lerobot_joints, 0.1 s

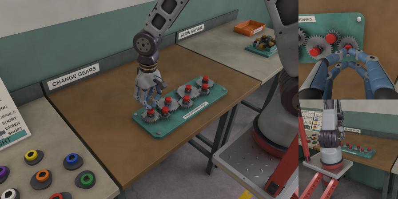R joints -28 27 123 0 30 -63, 664 214 78, 1 1 -100, -1 100 1, 1, tips 19 -9 147, 18 8 146, -18 7 145, -18 -7 145. Torso joints 450. Base. Camera 168 626 608, 60 -50 -62, -65 -76 0
{"j1.pos": -27.9, "j2.pos": 26.6, "j3.pos": 122.5, "j4.pos": 0.4, "j5.pos": 30.5, "j6.pos": -62.9, "grip.pos": 1, "thumb_x.pos": 18.8, "thumb_y.pos": -8.6, "thumb_z.pos": 146.7, "index_x.pos": 18.4, "index_y.pos": 8.1, "index_z.pos": 146.5, "middle_x.pos": -18.4, "middle_y.pos": 6.6, "middle_z.pos": 144.9, "ring_x.pos": -18.4, "ring_y.pos": -6.9, "ring_z.pos": 145.1, "t1.pos": 450.4, "forward.pos": 0.0, "left.pos": 0.0, "turn_left.pos": 0.0}

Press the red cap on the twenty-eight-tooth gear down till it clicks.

{"j1.pos": -27.9, "j2.pos": 28.5, "j3.pos": 122.7, "j4.pos": 0.4, "j5.pos": 28.5, "j6.pos": -63.0, "grip.pos": 1, "thumb_x.pos": 18.8, "thumb_y.pos": -9.0, "thumb_z.pos": 146.9, "index_x.pos": 18.4, "index_y.pos": 8.0, "index_z.pos": 146.5, "middle_x.pos": -18.4, "middle_y.pos": 4.6, "middle_z.pos": 144.0, "ring_x.pos": -18.4, "ring_y.pos": -4.7, "ring_z.pos": 144.2, "t1.pos": 450.4, "forward.pos": 0.0, "left.pos": 0.1, "turn_left.pos": 0.0}
